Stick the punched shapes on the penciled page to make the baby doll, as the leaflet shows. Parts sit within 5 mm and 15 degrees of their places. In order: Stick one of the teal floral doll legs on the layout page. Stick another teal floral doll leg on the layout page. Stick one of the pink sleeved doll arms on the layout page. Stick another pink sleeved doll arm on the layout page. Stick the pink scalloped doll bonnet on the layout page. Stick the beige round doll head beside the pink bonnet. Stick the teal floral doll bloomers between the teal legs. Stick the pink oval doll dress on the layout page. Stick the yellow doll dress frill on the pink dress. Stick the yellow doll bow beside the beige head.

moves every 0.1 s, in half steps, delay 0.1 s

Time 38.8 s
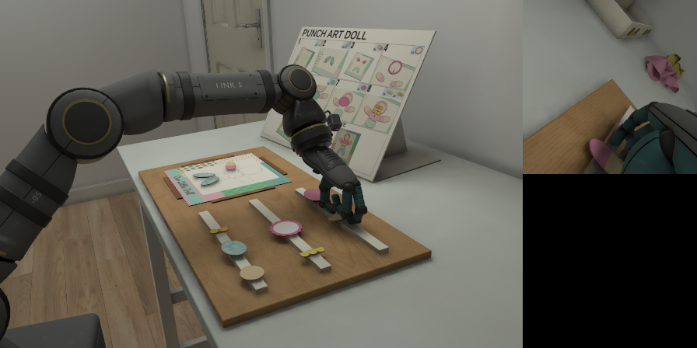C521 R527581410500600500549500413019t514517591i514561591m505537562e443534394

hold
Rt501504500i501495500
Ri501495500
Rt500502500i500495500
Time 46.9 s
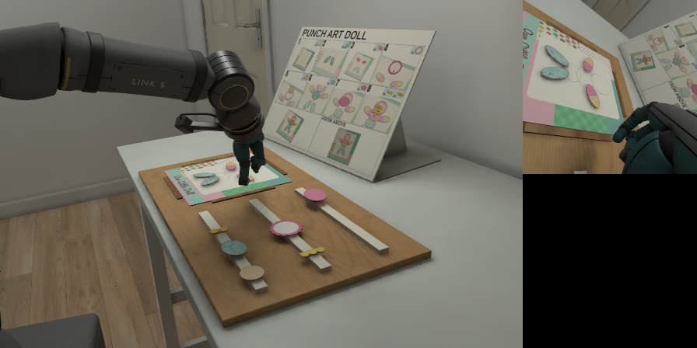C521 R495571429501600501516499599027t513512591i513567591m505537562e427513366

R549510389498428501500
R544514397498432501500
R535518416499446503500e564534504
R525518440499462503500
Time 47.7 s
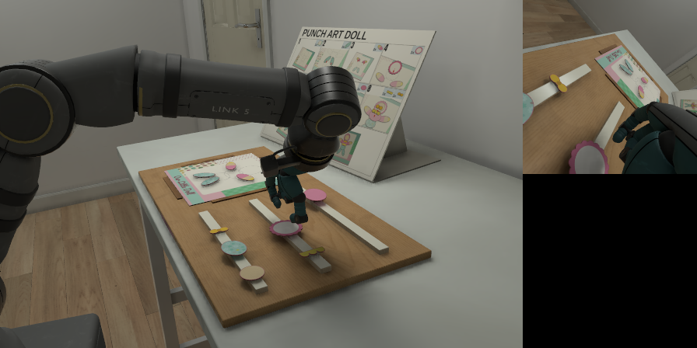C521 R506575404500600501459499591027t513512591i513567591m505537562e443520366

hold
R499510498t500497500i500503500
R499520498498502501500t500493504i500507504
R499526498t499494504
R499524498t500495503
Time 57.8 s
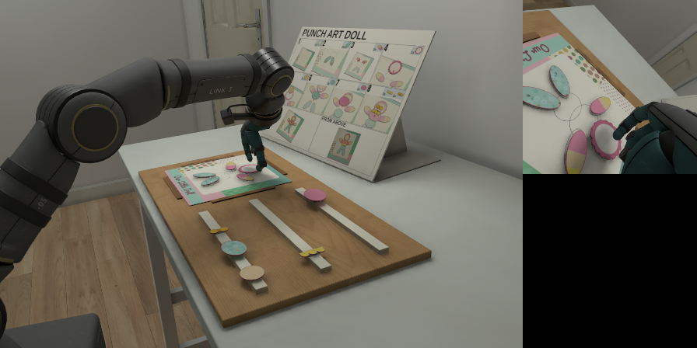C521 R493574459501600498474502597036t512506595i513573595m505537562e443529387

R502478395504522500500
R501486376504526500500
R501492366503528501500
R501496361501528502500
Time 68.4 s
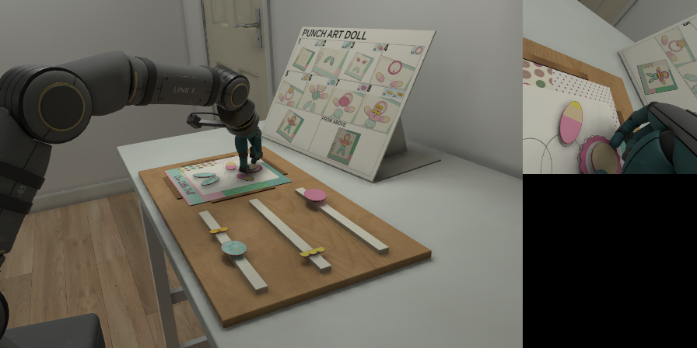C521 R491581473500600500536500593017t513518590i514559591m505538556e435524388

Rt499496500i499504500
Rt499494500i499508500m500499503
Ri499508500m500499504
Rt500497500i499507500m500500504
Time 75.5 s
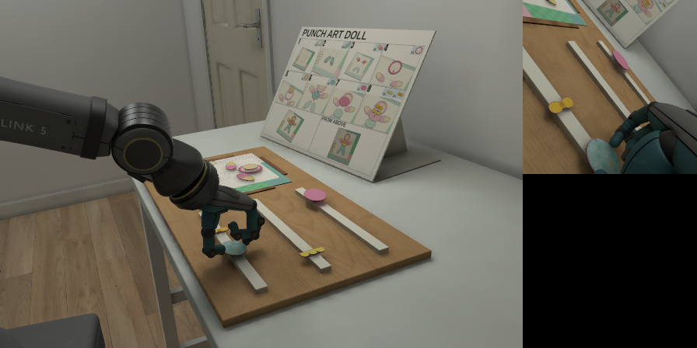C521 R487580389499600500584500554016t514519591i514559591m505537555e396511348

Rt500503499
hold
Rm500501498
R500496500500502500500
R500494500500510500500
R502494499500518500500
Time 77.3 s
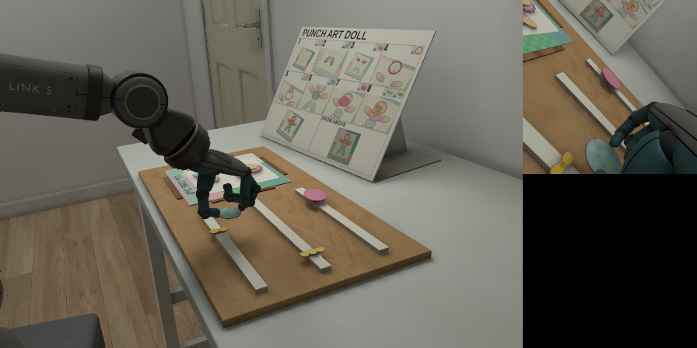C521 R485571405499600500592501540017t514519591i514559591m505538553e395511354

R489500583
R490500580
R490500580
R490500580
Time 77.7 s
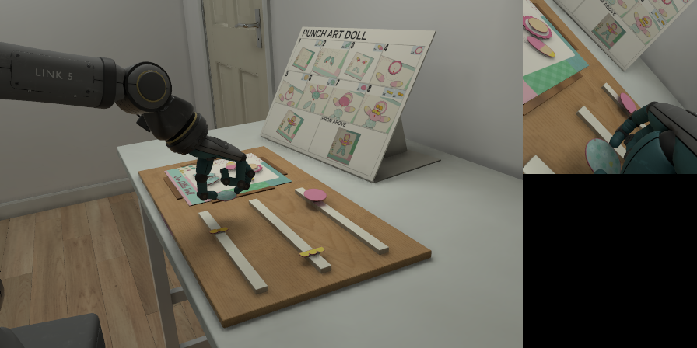C521 R483571422499600500592501540017t514519591i514559591m505538553e401510358

R489500583
R489500583
R489500583
R490500580
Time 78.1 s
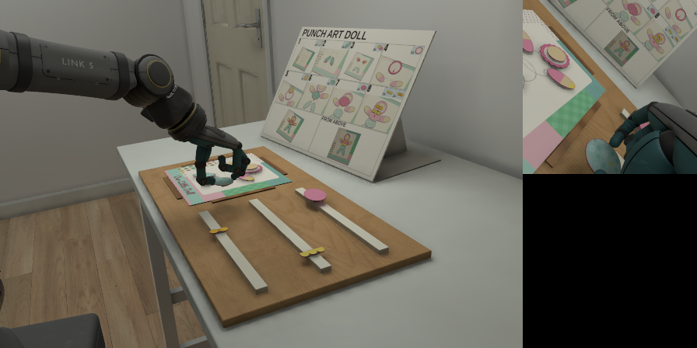C521 R481571435499600500592501540017t514519591i514559591m505538553e410510362

R490500580
R490500580
R489500583
R490504580
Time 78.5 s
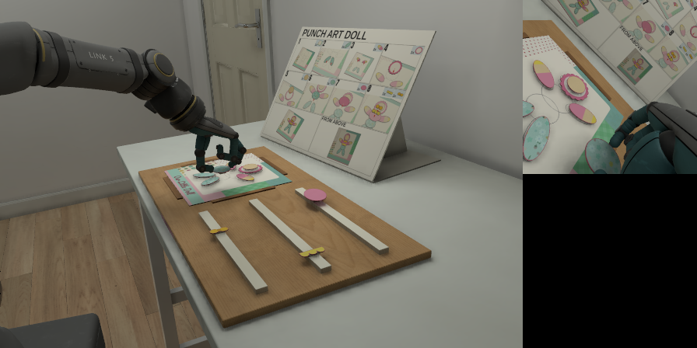C521 R479571450499600500592501540017t514519591i514559591m505538553e420512368

R489508578
R490514571
R493520557
R494522539
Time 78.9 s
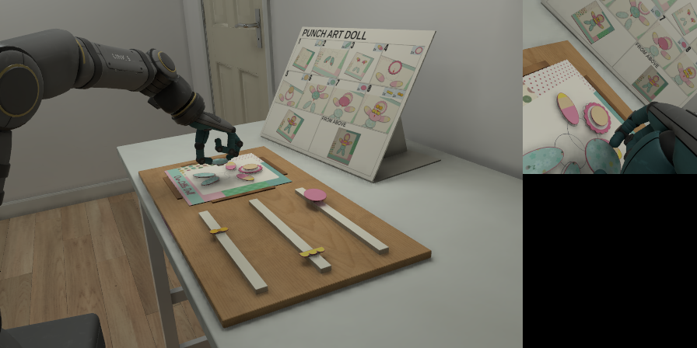C521 R477575465499600500592501540017t514519591i514559591m505538553e429516377

R498516520
hold
hold
hold
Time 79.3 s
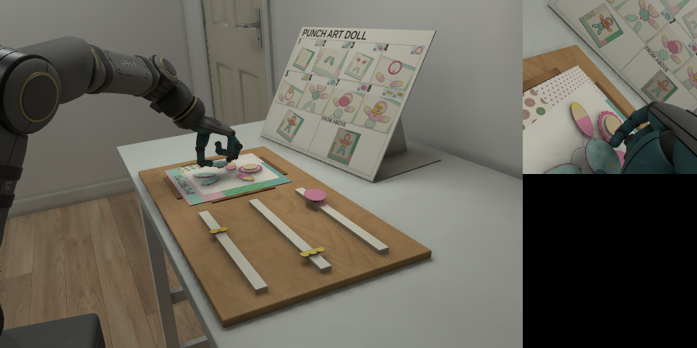C521 R476576467500600500592500540017t514519591i514559591m505538553e430517379

hold
hold
hold
R501498497
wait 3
R499508498i500495499
R500518500i500496499m500500501
R502524499t499502499
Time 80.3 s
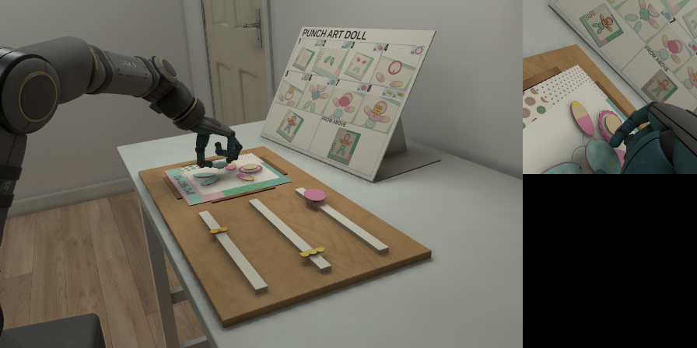C521 R476578467500600500592500540017t514519591i514559592m505538553e430517379

R502522499m500500502
R501518497
R501512497i501497500m500499502
R502508499t500501499
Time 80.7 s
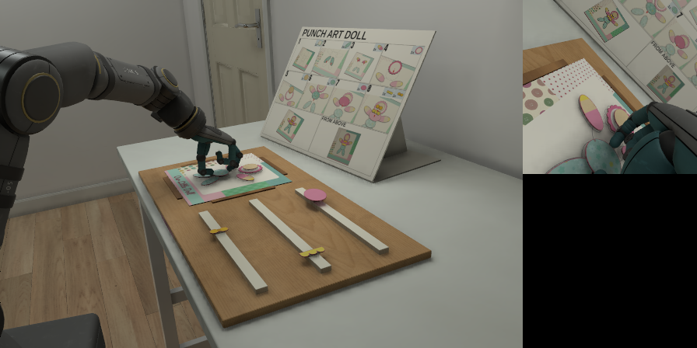C521 R476581467500600500592500540017t513519591i514559592m505537555e431518380

hold
R502506499i500497499m500500501
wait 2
Ri500498500
Rt501500500i500500501
Rt500499500i500501500
Rt500498500i500502500
Rt500497500i500503500
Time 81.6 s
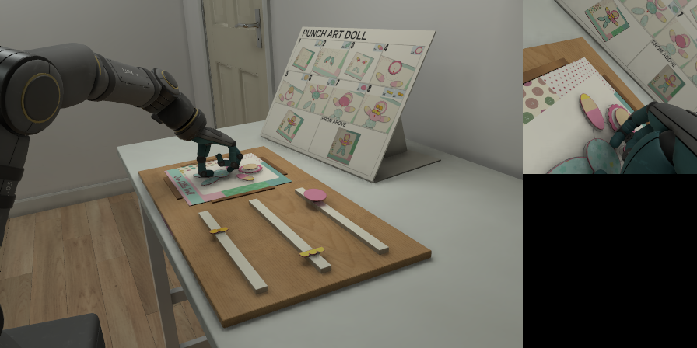C521 R476581467500600500592500540017t514518590i514559591m505537556e431518380

Rt500496500i500503500
Rt499491501i499508500m500500502
Rt499490501m500500504
Rt498491501m500500504
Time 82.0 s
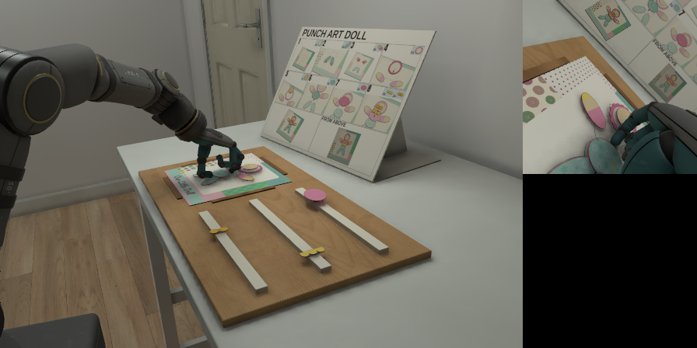C521 R476582467500600500592500540026t513513591i514565591m505537557e431518380

Rt499498500m500500504
R501494497t500502499
R501486497
R489482494499500503500
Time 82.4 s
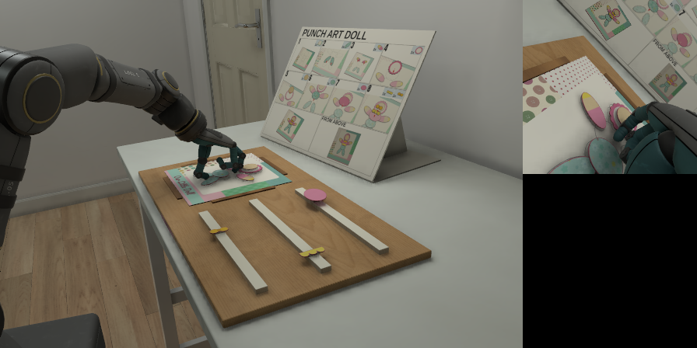C521 R476582467500600500592500540031t512509591i513568591m505537562e431518380

R469484487497500508500
R459492484495500509500
R466498486
R480504493
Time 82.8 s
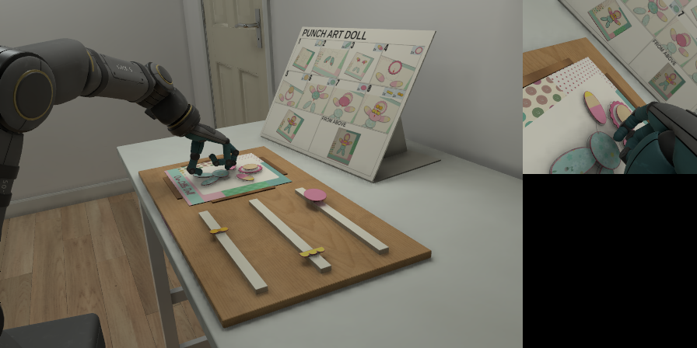C521 R471579464496600498592504540030t512510591i513568591m505537562e428516378

R492508497
R499508498
R502506499
R502498499
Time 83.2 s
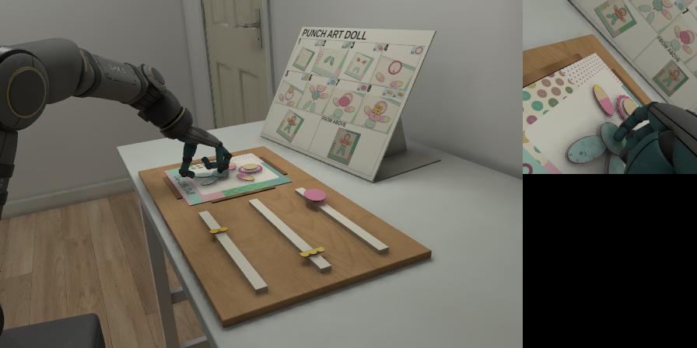C521 R469580464496600498592505540030t512510591i513568591m505537562e428516378

R501486497
R505474496
R513464488502500499500
R528462478503502497500
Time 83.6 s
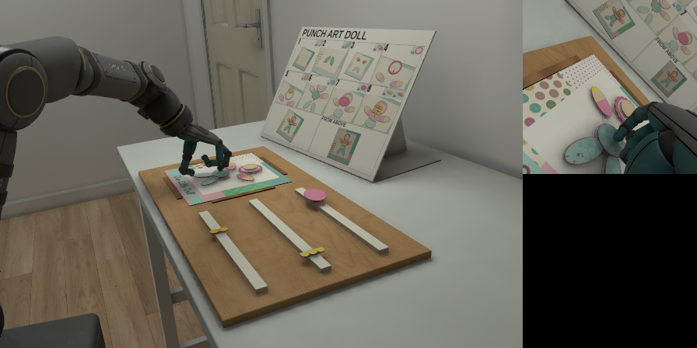C521 R469578464496600498592505540030t512510591i513569591m505537562e427516377

R548464465502504495500
R570474450502508495500
R589484437502510495500
R600490428502510495500
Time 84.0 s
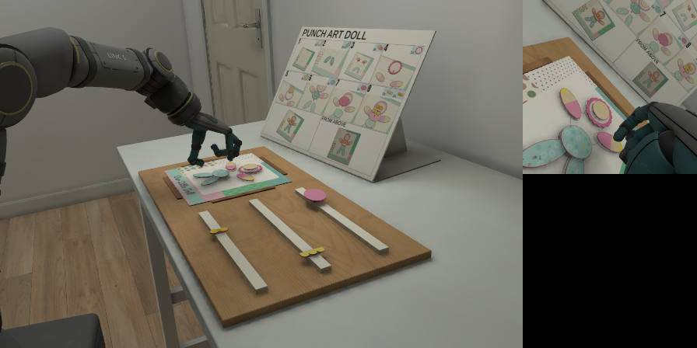C521 R479572457498600499593502537030t512510591i513569591m505537562e426514373

R607496424501510497500
R607498424500510500500
R607502424500510500500
R603502425500510500500
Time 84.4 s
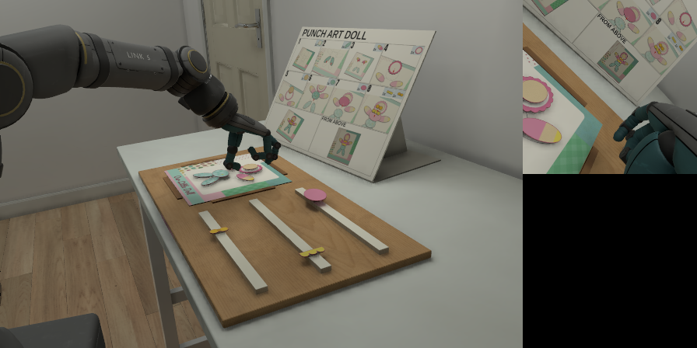C521 R498571444500600500595500531030t512510591i513569591m505537562e429514370

R600504427500510500500
R587506438500510500500
R567508453
R542506470499504498500
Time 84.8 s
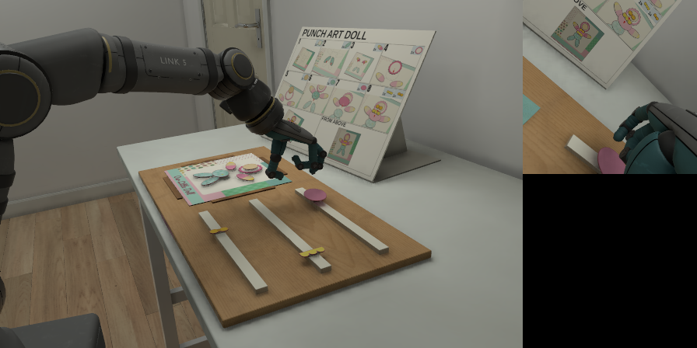C521 R516572431499600500597501525030t512510591i513569591m505537562e435516368

hold
hold
hold
R500500500
hold
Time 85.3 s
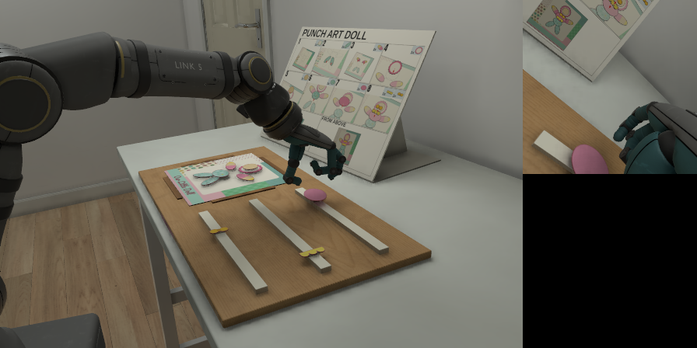C521 R519573429500600500597500524030t512510591i513569591m505537562e436517368

hold
hold
R500500500
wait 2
R501510497500504500500
R500520496502506499500
R500526496502508499500
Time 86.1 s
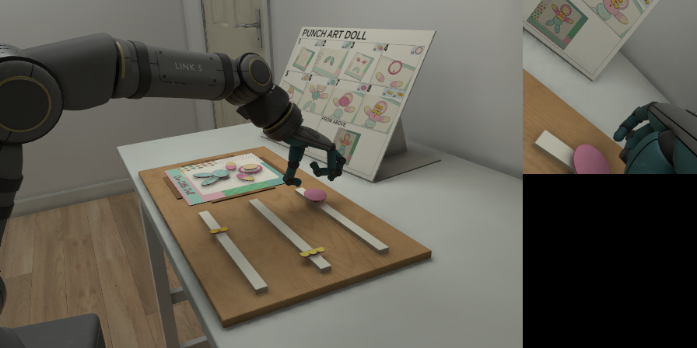C521 R519575429500600500597500522030t512510591i513569591m505537562e436517368

R500522496
R500518496501504502500
R501514497
R502510499500502500500
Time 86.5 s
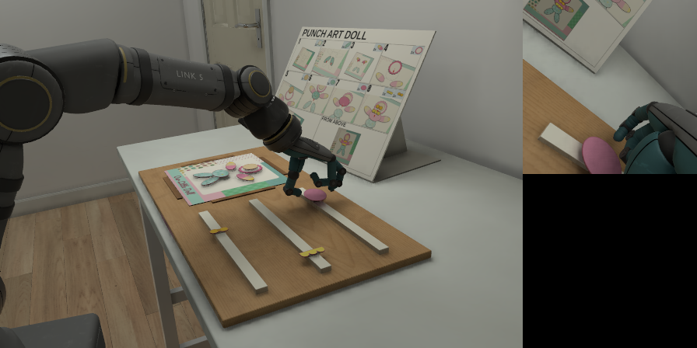C521 R519579428500600501598500519030t512510591i513569591m505537562e436517369

hold
hold
hold
R499500498t501502500i500497500
Rt502508500i501492500
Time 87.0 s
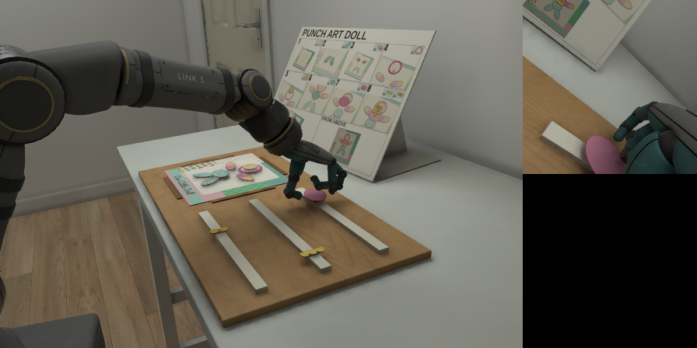C521 R519579428500600500598500519030t513510591i513568591m505537562e437517369

Rt501507500i500498500
Rt500504499i500497499m500500499
Rt500501500i500497500m500500501
Rt500501500i500495500
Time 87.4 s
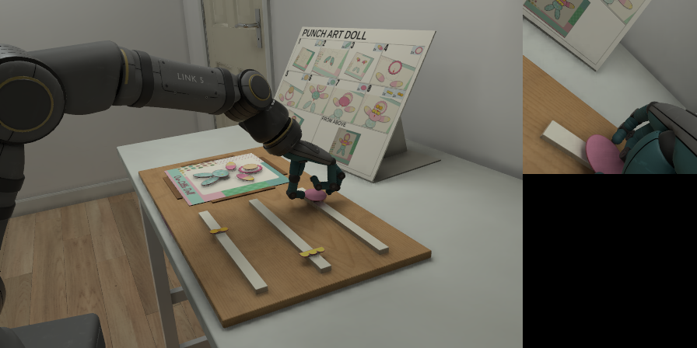C521 R519579428500600500598500519021t513516590i514563591m505537562e436517369

Rm500500501
Ri500501500
Ri500498499m500500499
Rt500502499i501496499m500500497
hold
Rt500503499i500495499m500500497
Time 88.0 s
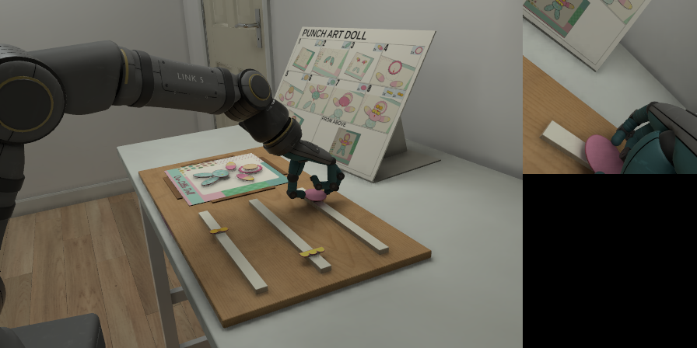C521 R519579428500600500598500519019t514517590i514561591m505537560e436517369

Ri500495499m500500497
hold
Rm500500497
R502498499
R502496499500498500500
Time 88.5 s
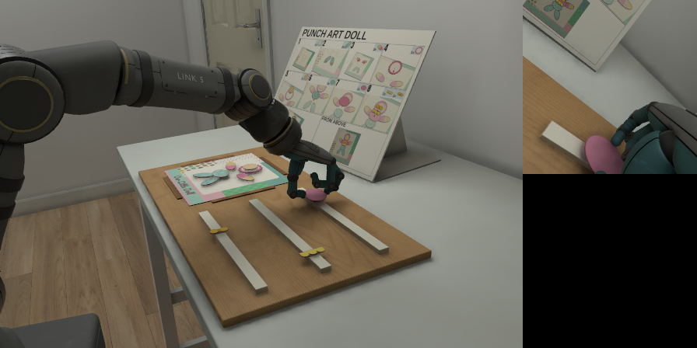C521 R519579428500600500598500519019t513517590i514561591m505537556e437517369

R502496499500492500500
R499494498500484500500
R499496498500478500500
R501496497500476500500
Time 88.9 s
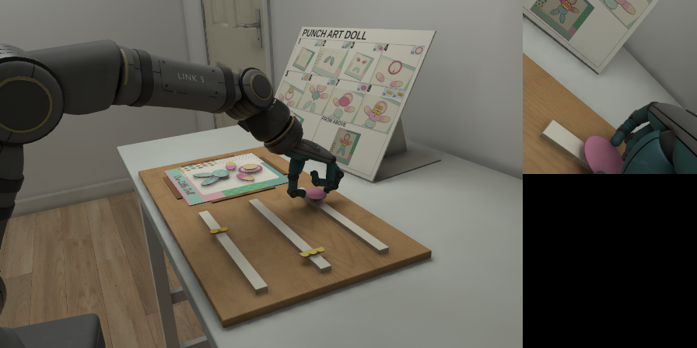C521 R519578428500600500596500527019t513517590i514561591m505537556e436517368

R502498499500478500500
R502496499500478500500
R500492500
R500486500
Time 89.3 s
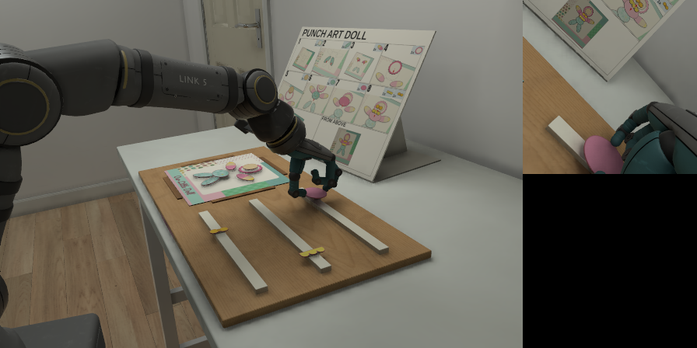C521 R519578428500600500592500540019t513517590i514561591m505537556e437517366

R494478507
R486474514
R474474530
R458476545
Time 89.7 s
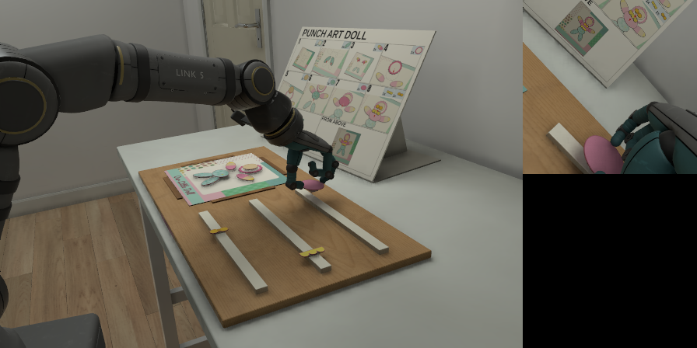C521 R517574431500600500592500540019t513517590i514561591m505537556e436516366

R442482565
R430490576
R425496585
R423498586
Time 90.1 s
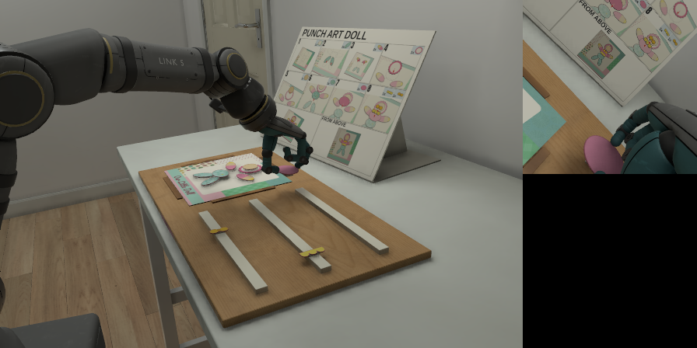C521 R505571444500600500592500540019t513517590i514561591m505537556e433516371

R423500586501498502500
R423502586
R426506582
R430512576
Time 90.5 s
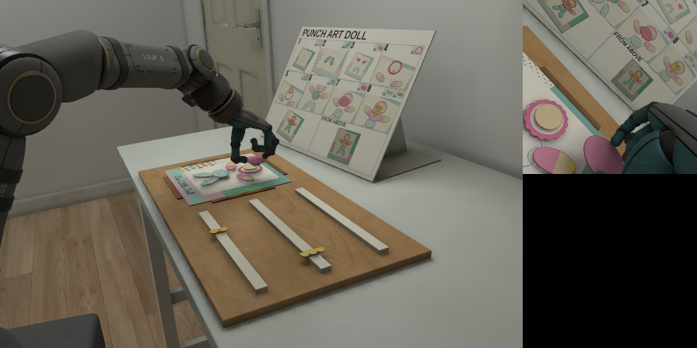C521 R489572462500600500591500540019t513517590i514561591m505537556e432518377

R444516560
R461518542
R481512523
hold
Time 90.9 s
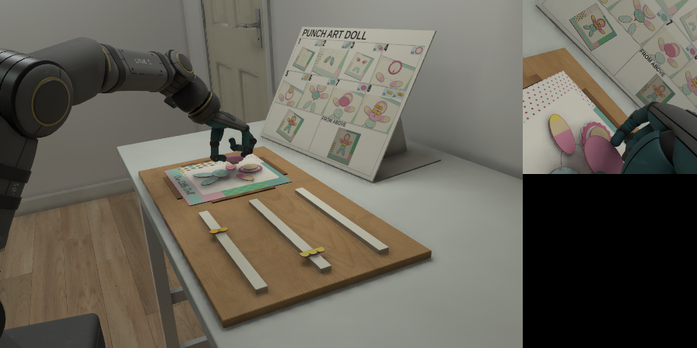C521 R482575469500600500591500541019t513517590i514561591m505537556e432520383

R500500500
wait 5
R501498497
hold
hold
R501510497t501503500m500500499
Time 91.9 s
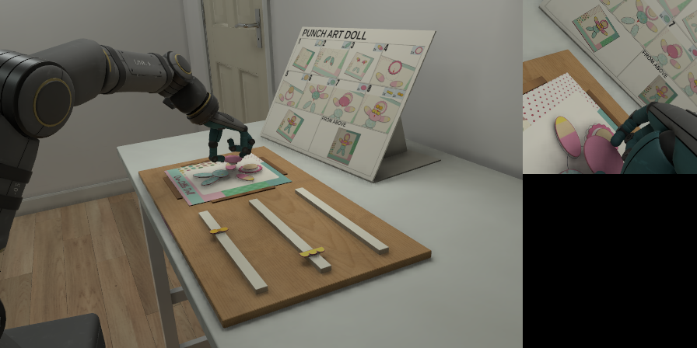C521 R482575470500600500591500541019t513517590i514561591m505537556e432520383

R502518495
R502524495t501502500i501496499
R503522497t500502499i500497499
R501518497
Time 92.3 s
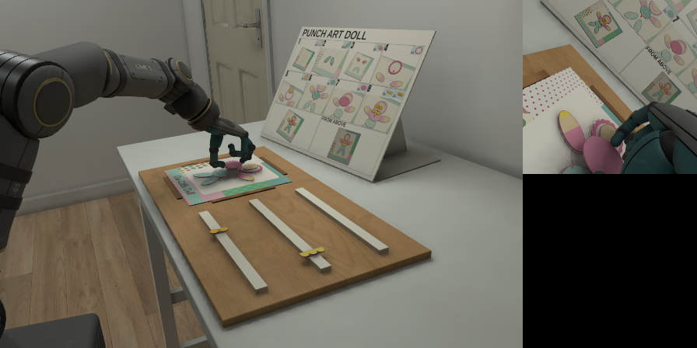C521 R482579469500600500591500541019t514517591i514560591m505537555e432520383

R500512500m500500501
R500508500t500503499i501497499
Ri500498500
R501506497m500500501
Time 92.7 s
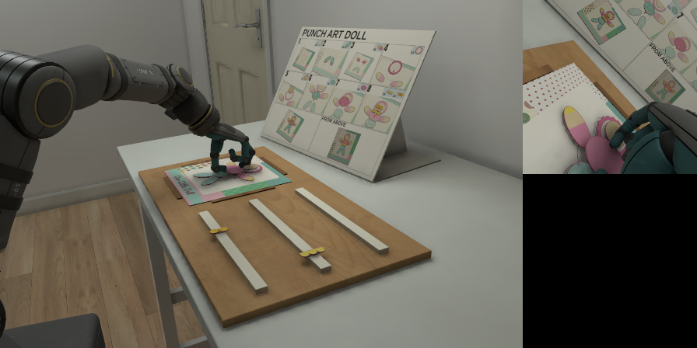C521 R482580469500600500591500541014t514520589i515557590m505537556e433520383

hold
R501504497t500501501i500499501
R501504497500502500500
hold
Rt500501500
Ri500501501m500500501
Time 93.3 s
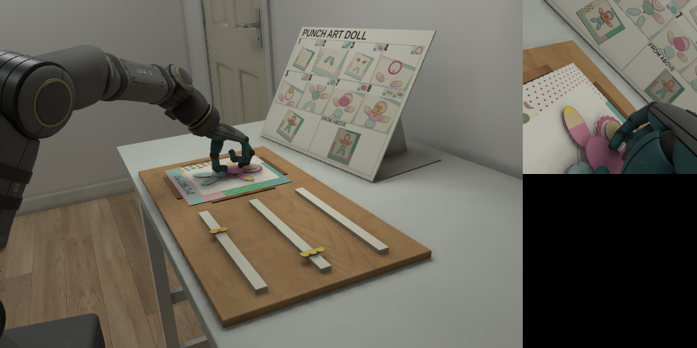C521 R482580469500600501592500540011t514522590i515555590m505537557e432520383

Rt500498501i500504501m500500502
Rt499493501i499509501m500500504
Rt499490501i498512501m500500505
Rt498490501i498512501
Rt498491501i498511501
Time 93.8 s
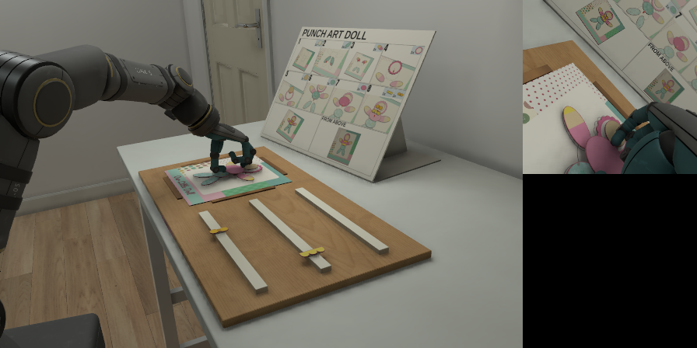C521 R482581469500600501592500540026t513513590i513565590m505537562e432520383

Rt500496500
hold
R502502499i499503501
R502496499
R497488497
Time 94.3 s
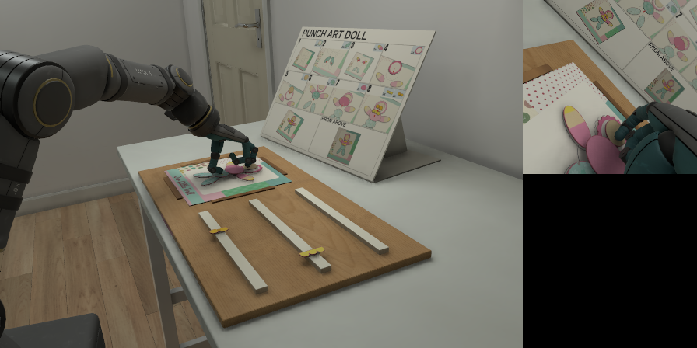C521 R482581469500600501592500540031t513510591i513570591m505537562e432520383

R481486491498500505500
R463488483495498509500i500498500
R463494483495498509500i500497500
R475500486498500505500
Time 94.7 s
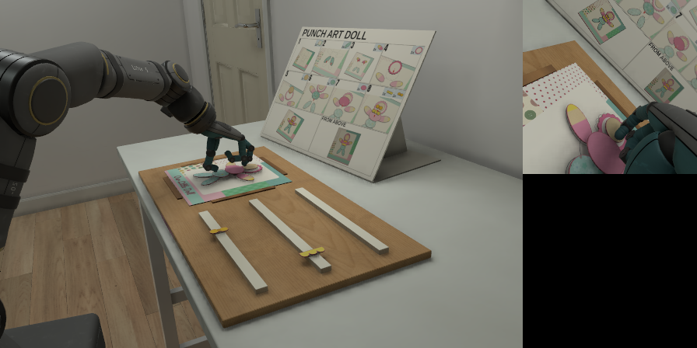C521 R478579467497600499591503540031t513510591i513571592m505537562e430518381

R491506493i500498500
R497510497
hold
hold
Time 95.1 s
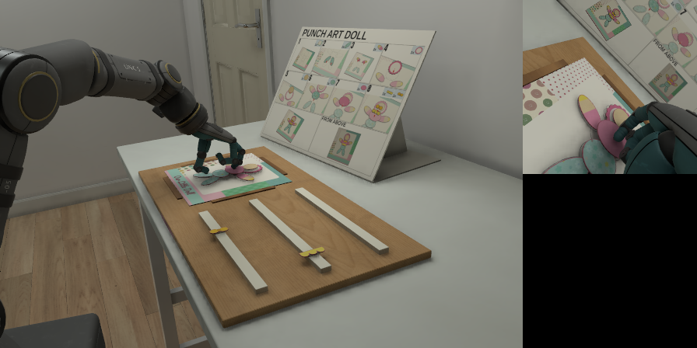C521 R476580466496600498591504540030t513510591i513568591m505537562e430518381

R502494499
R501482497
R504470490500506500500
R510464477501512497500
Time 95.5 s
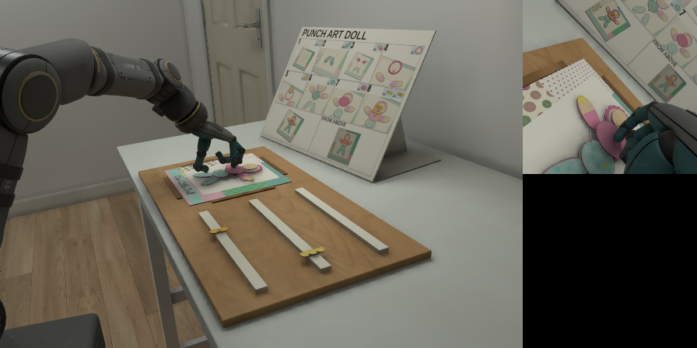C521 R476577466496600498592505539030t513510591i513568592m505537562e429518380

R522466454502526495500
R532472431502540495500
R543480405502554495500
R551488388500564496500
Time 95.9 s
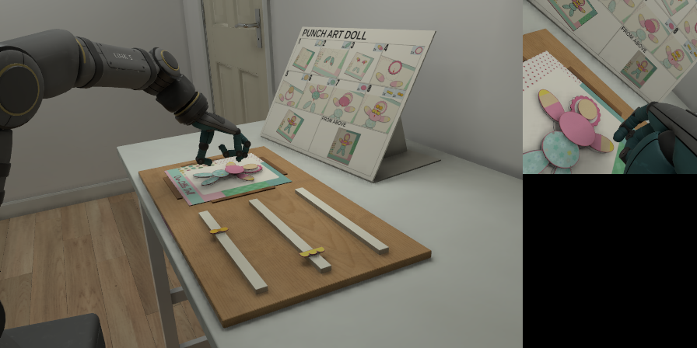C521 R481572455499600500598501518030t513510591i513568592m505537562e425515376

R556494378498570496500
R557498375499574498500
R559498374498574501500
R559500374498574501500
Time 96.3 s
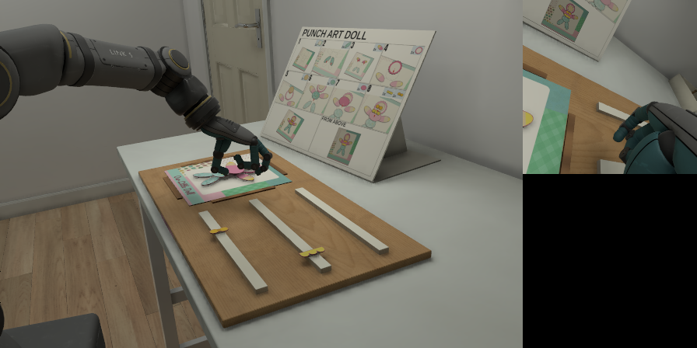C521 R491571432500600501596500473030t513510591i513568592m505537562e423513371

R559500376498574501500
R559500374500574500500
R559502374500572500500
R557504375498572501500
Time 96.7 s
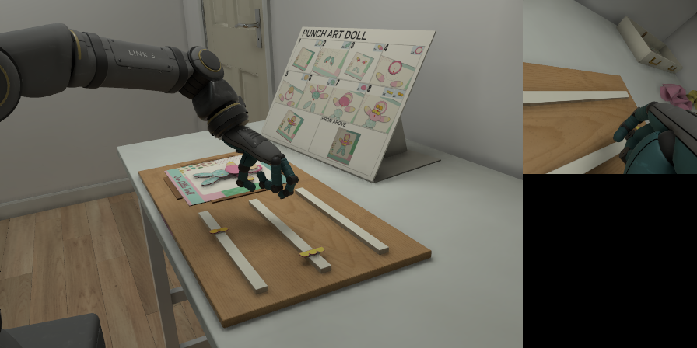C521 R502571410500600501573501432030t513510591i513568592m505537562e426513370

R556508379498570501500
R551512388498566501500e548516495
R541518412500552500500
R530520436500536500500
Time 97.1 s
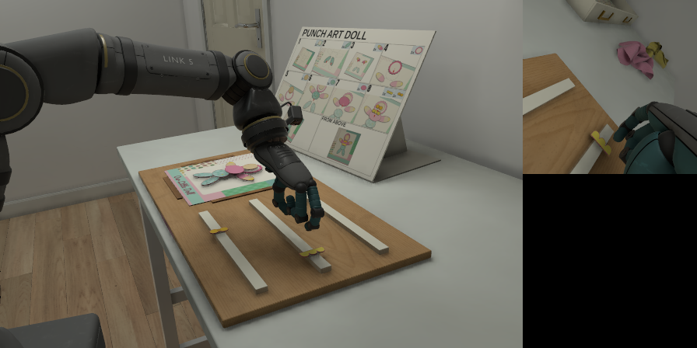C521 R511573389500600501540501408030t513510591i513568592m505537562e433516369

R516516465500518500500
R507506486497508499500
hold
hold
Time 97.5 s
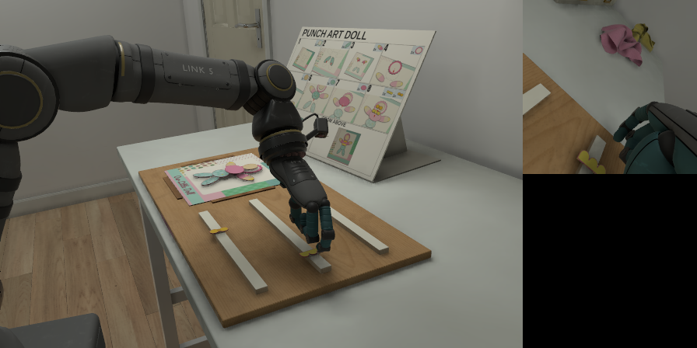C521 R513575385500600500532500405030t513510591i513568592m505537562e436517369

R500500500
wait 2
R500500500
R498500501
hold
R500500500
